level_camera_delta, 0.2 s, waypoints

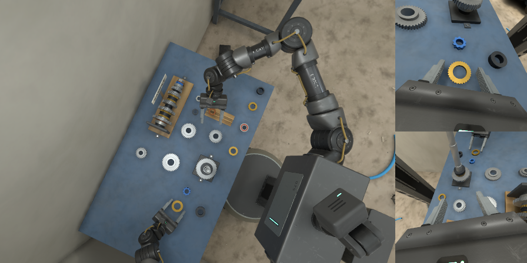R 59 1021 160, -5 64 -76, -100 0 7, 69. L -104 1202 -246, 52 64 56, 74 0 -67, 75. Camera 1231, 0 99 11, 100 0 0

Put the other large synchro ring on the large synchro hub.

R500500500 L501512500500500500500
